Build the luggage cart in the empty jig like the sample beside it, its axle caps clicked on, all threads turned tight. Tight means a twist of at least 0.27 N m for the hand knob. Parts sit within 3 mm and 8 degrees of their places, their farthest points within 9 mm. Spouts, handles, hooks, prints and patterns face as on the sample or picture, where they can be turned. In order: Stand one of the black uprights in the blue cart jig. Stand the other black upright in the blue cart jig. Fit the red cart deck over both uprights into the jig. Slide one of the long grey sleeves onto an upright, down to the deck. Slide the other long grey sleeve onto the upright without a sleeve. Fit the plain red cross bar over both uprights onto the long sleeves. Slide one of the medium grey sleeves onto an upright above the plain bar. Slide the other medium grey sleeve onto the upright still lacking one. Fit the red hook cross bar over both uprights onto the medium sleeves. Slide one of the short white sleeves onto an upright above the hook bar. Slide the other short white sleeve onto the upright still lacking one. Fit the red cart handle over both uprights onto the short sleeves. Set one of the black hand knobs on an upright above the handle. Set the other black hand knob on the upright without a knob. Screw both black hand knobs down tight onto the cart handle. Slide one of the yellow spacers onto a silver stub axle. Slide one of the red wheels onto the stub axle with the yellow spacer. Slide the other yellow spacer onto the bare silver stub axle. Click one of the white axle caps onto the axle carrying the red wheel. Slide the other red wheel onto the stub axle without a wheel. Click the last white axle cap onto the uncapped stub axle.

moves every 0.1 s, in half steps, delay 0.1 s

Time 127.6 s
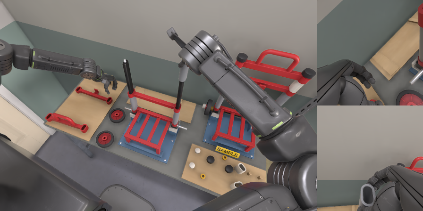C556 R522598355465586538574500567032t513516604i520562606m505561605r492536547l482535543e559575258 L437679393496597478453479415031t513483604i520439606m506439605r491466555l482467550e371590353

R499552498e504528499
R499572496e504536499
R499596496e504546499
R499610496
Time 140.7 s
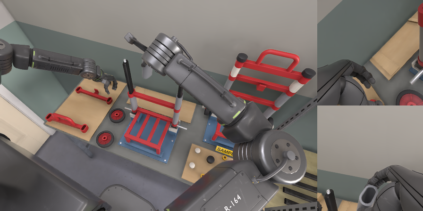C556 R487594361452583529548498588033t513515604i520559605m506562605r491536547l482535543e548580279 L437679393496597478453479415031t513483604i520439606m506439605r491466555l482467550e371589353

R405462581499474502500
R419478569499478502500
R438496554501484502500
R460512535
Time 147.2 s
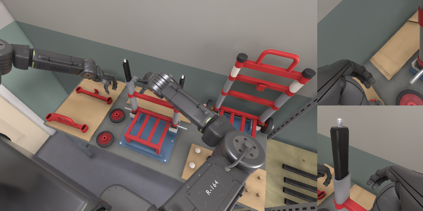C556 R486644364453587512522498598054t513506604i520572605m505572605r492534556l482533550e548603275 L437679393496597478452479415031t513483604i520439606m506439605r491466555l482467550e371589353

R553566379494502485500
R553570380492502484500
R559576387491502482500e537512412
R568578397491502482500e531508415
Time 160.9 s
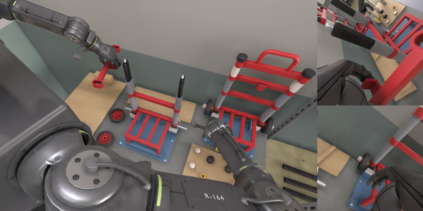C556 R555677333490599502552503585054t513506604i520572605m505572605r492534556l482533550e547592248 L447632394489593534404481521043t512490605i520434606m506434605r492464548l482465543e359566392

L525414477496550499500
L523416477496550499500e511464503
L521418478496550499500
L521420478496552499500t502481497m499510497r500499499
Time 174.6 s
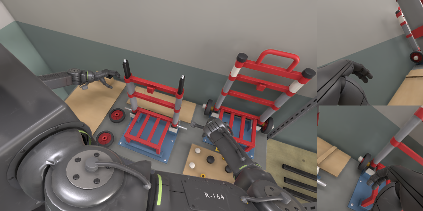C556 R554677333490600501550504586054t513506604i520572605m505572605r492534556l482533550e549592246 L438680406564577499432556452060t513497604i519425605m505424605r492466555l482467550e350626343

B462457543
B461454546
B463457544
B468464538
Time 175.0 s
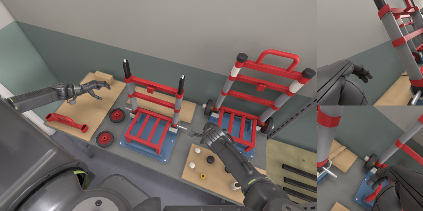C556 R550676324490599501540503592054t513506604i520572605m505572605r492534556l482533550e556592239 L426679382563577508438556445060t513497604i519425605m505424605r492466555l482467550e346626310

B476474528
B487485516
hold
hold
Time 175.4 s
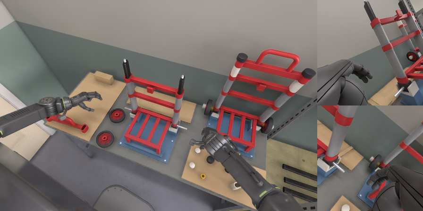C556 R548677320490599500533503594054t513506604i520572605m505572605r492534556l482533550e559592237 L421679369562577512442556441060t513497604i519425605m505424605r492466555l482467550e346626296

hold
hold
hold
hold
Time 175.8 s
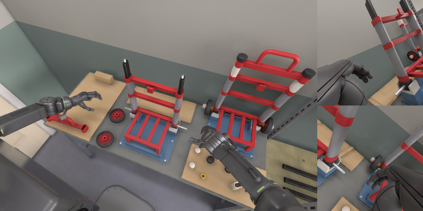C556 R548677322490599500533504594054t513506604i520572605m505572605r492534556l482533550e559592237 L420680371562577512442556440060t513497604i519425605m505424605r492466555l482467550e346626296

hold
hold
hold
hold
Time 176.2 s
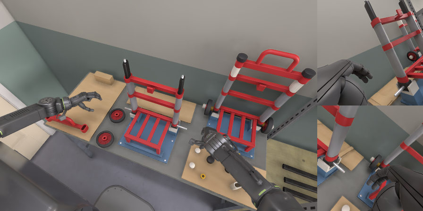C556 R548677321490599500533503594054t513506604i520572605m505572605r492534556l482533550e559592237 L421679371562577512442556441060t513497604i519425605m505424605r492466555l482467550e346626296

hold
hold
hold
R499504498 L499504498
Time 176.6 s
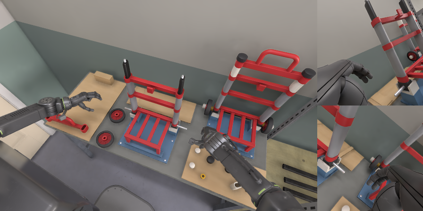C556 R548677321490599500533503594054t513506604i520572605m505572605r492534556l482533550e559592237 L421679371562577512442556441060t513497604i519425605m505424605r492466555l482467550e346626296

R499518498e499518502 L499518498e502518501
R499536498e499536502 L499538498e504536501
R499556498e499554504 L499556498e506554500
R500560500e499560504 L500560500e506560500
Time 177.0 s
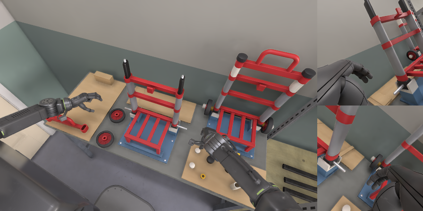C556 R548680321490599500533503594054t513506604i520572605m505572605r492534556l482533550e559596237 L421683371563577512442556440060t513497604i519425605m505424605r492466555l482467550e347631296

R499560498e499560502 L500560500e504560501
R499556498e499558502 L498556501e502558501
R498550499e500554500 L498550499e496554501
R498538499e503544497 L498536499e490544503
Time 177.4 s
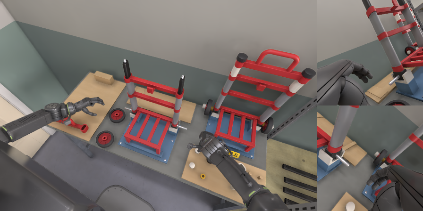C556 R548690321490599500533503594054t513506604i520572605m505572605r492534556l482533550e559606237 L421693371562577512442556441060t513497604i519425605m505424605r492466555l482467550e347640296

hold
R499506498 L499506498
hold
hold
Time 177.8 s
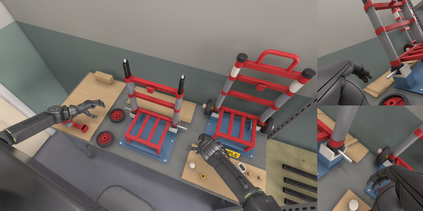C556 R548694321490599500533503594054t513506604i520572605m505572605r492534556l482533550e559609237 L420696371562577512442556441060t513497604i519425605m505424605r492466555l482467550e346643296

R508502490502504501500
R520504480505508505500
R540508463509516510500
R559510447514522513500
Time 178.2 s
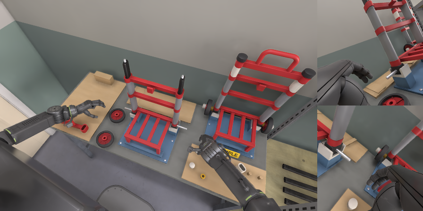C556 R551694319488599503537502593054t513506604i520572605m505572605r492534556l482533550e559609234 L420696371562577512442556441060t513497604i519425605m505424605r492466555l482467550e346643296

R571514432517530516500
R577516422521536517500
R574516419521542517500
R567516418521544517500
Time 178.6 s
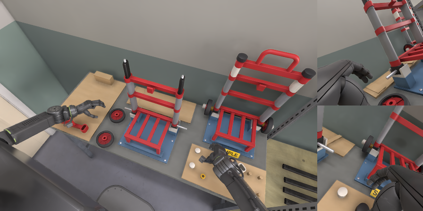C556 R561697310481597514550498586054t513506604i520572605m505572605r492534556l482533550e559610225 L421696371562577512442556441060t513497604i520425605m505424605r492466555l482467550e346643296

R563516419521544517500
R561514418521544517500
R561512416521546515500
R561510416521546515500
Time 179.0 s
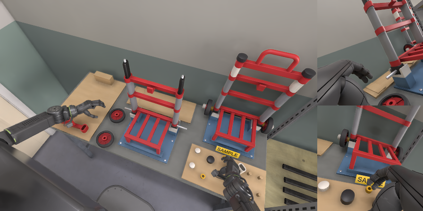C556 R572699296477592532572495569054t513506604i520572605m505572605r492534556l482533550e555613209 L421696371562577512442556441060t513497604i519425605m505424605r492466555l482467550e346643296

R562506413518548514500
R566504412516548514500
R566502414514546513500
R563502419512544513500
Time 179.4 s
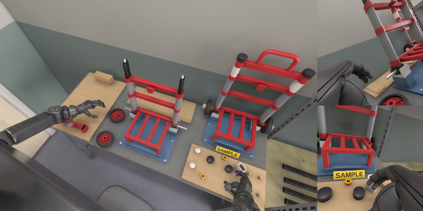C556 R583700283479586546588496547054t513506604i520572605m505572605r492534556l482533550e550616198 L421696371562577512442556441060t513497604i519425605m505424605r492466555l482467550e346643296

R553506434509538510500
R541514452508532508500
R526520474505522505500
R513524493503514503500
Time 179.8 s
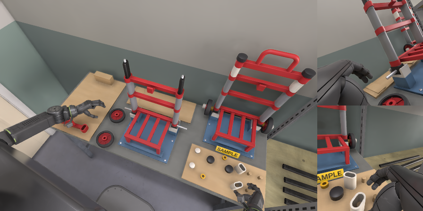C556 R590702274484583554595499530054t513506604i520572605m505572605r492534556l482533550e546619194 L421696371562577512442556441060t513497604i519425605m505424605r492466555l482467550e346643296

R504518501
hold
hold
hold
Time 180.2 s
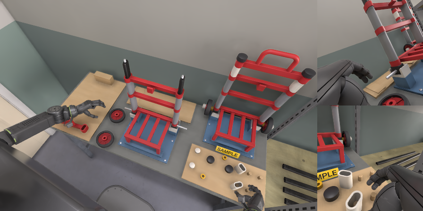C556 R591704275485583554596500527054t513506604i520572605m505572605r492534556l482533550e545621195 L421696371562577512442556441060t513497604i519425605m505424605r492466555l482467550e346643296

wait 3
R498498501
R497498503
hold
R496498501
hold
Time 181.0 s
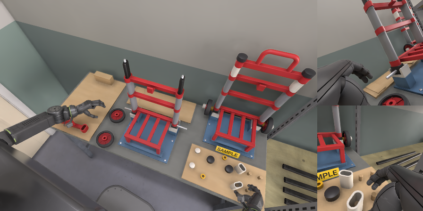C556 R591704275485583554596500527054t513506604i520572605m505572605r492534556l482533550e546621195 L421696371562577512442556441060t513497604i519425605m505424605r492466555l482467550e346643296

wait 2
R497510505
R497522511502500499500
R495532520
R494538524
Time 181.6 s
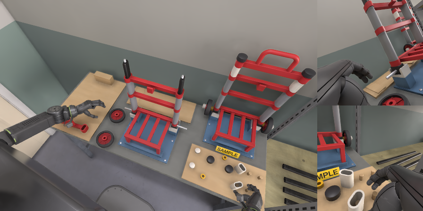C556 R591705276485583554596500527054t513506604i520572605m505572605r492534556l482533550e545623196 L421696371562577512442556441060t513497604i520425605m505424605r492466555l482467550e346643296

R493534522
R492528519
R495516512
hold
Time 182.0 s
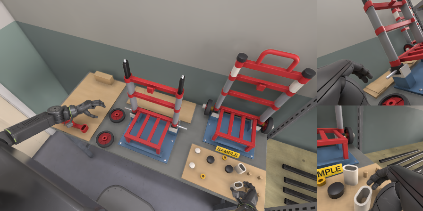C556 R590711280485582555596500527054t513506604i520572605m505572605r492534556l482533550e543629200 L421696371562577512442556441060t513497604i519425605m505424605r492466555l482467550e346643296

hold
hold
Rt500503500i500497500m500497500
R499500498t500505500i500495500m500495500
Rt500505500i500495500m500495500
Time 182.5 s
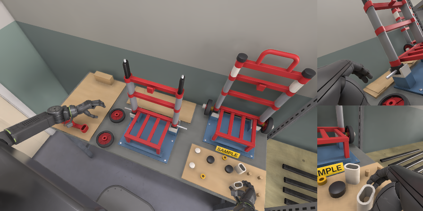C556 R590712280485582555596499527051t513507604i520571605m505571605r492534556l482533550e543630201 L421696371562577512442556441060t513497604i519425605m505424605r492466555l482467550e346643296

R498502499t500505500i500495500m500495500
Rt499504500i500495500m500495500
Rt499504500i500495500m500495500
Rt500504500i500495500m500495500
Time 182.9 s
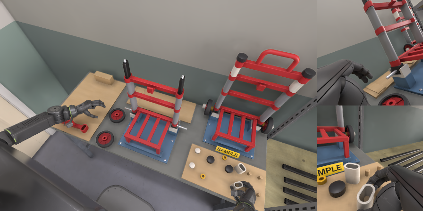C556 R590713280485582555596499527039t513513604i520564605m505564605r492534556l482533550e542630202 L421696371562577512442556441060t513497604i520425605m505424605r492466555l482467550e346643296

Rt500501500i499500500m500499500
Rt500506499i499498499m500497499r500500499
R499498498t501512498i499495499m500495498r500500497l500500498
R499492498t501515498i499492499m500493498
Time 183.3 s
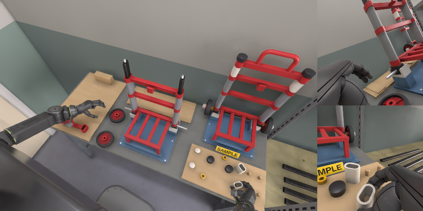C556 R590713280485582555596499527036t513514604i520563605m505563605r492534555l482533549e542630201 L421696371562577512442556441060t513497604i519425605m505424605r492466555l482467550e346643296

R500478500e513478494
R498460501t501515497i499492499m500491498r500500498l501500498e522462488
R497442503r500500498e528446482
R491428515501498498500r500500498l501500498e531442484
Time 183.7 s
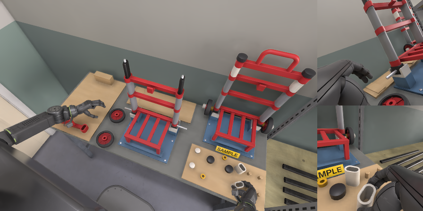C556 R590708281485582555596499527035t513515604i520562605m505563605r492533552l482533547e545625200 L421696371562577512442556441060t513497604i520425605m505424605r492466555l482467550e346643296

R483418536503494495500t500515497r500500498l500500498
R471412561506488492500
R460410583508482490500i500493499m500492498r500500498l500500498
R454410599509480487500
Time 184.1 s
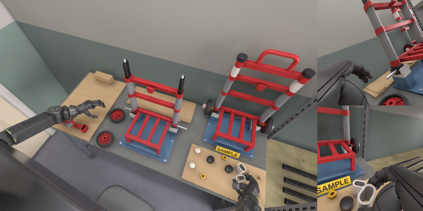C556 R587697287486582556595496530035t513515604i520562605m505562605r492533550l482533545e549619199 L421696371562577512442556441060t513497604i519425605m505424605r492466555l482467550e346643296

R449412606509478485500
R448410607509476487500r500501499l500501499
R446406603507476488500
R446402595506474490500
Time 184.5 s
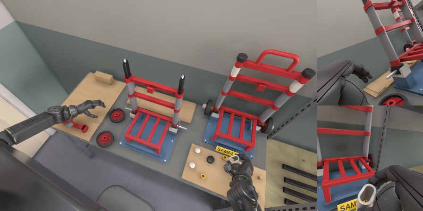C556 R578681306485580557589487543034t513515604i521561605m505563605r492534548l482534543e553615204 L421696371562577512442556441060t513497604i520425605m505424605r492466555l482467550e346643296

R445396589506474492500
R443390581505472495500r500501499l500501500
R441386575503470497500
R442382569502470499500e525456539
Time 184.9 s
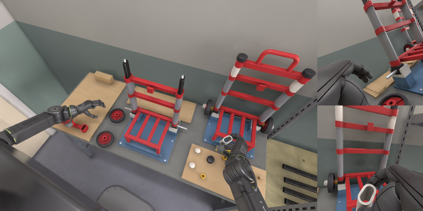C556 R569664320479580557582482555034t513515604i521561605m505563605r492535548l482535543e556611210 L421696371562577512442556441060t513497604i519425605m505424605r492466555l482467550e346643296

R443378565500470500500
R443374558499470502500
R442374555499470502500r499501499
R441372551497468503500
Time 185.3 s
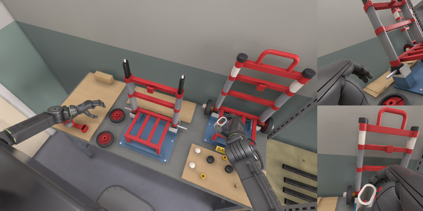C556 R561647329471580553573483566034t513515604i521561605m505563605r492535547l482535543e559606215 L421696371562577512442556441060t513497604i519425605m505424605r492466555l482467550e346643296

R439372549497468503500
R439372549497468503500
R435374550495468505500
R433376551495468505500
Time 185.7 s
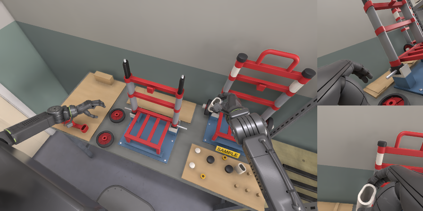C556 R550624338461581544559486579034t513515604i521561605m505563605r491536547l482535543e562601225 L421696371562577512442556441060t513497604i519425605m505424605r492466555l482467550e346643296

R427378554493468506500e502476595
R421388554491468504500e498470602
R415400555488468503500
R412418552486470504500
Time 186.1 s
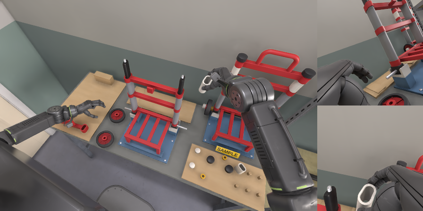C556 R540608346452581534547491588034t513515604i521561605m505563605r491536547l482535543e562598236 L421696371562577512442556441060t513497604i519425605m505424605r492466555l482467550e346643296

R413436548485474504500
R423458539486478504500
R440482530490484501500
R461502518494490500500
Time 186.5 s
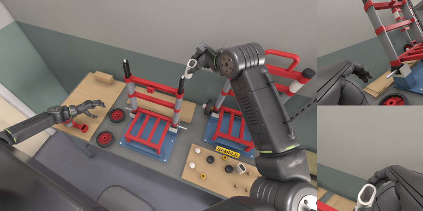C556 R526598353447582520534499594034t513515604i521561605m505563605r491536547l482535543e559593253 L420697371562577512442556441060t513497604i520425605m505424605r492466555l482467550e346643296

R479518508
R492520502498498501500
hold
R499506498
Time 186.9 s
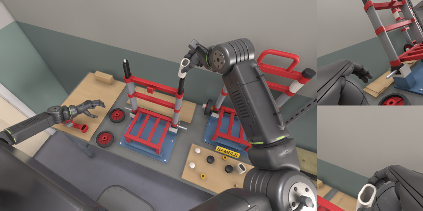C556 R522601355446583516530501595034t513515604i521561605m505563605r491536547l482535543e557594258 L420696371562577512442556441060t513497604i519425605m505424605r492466555l482467550e346643296

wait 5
R501500496
hold
hold
R501498496
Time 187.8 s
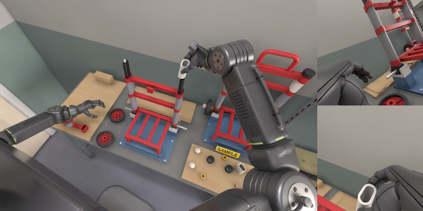C556 R523601355446583516530501595034t513515604i521561605m505563605r491536547l482535543e557594258 L420696371562577512442556441060t513497604i519425605m505424605r492466555l482467550e346643296

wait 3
R499498498498498492500
R498498499496496486500
R498502501498496486500
R498506499
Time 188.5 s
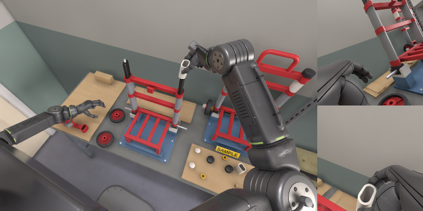C556 R523601355449585514529501596034t513515604i521561605m505563605r491536547l482535543e557593259 L421696371562577512442556441060t513497604i519425605m505424605r492466555l482467550e346643296

R498510499
R499514496499500498500
R499516498t502515497i498493499
R499520498
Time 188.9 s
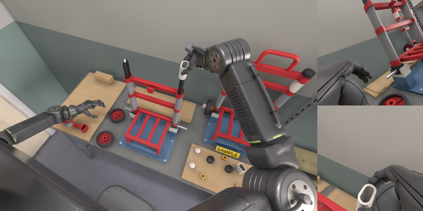C556 R523603355452586514529500596034t513515604i521561605m505563605r491536547l482535543e557594259 L420696371562577512442556441060t513497604i519425605m505424605r492466555l482467550e346643296

R499522498
R499526496
R499538496
R499552496
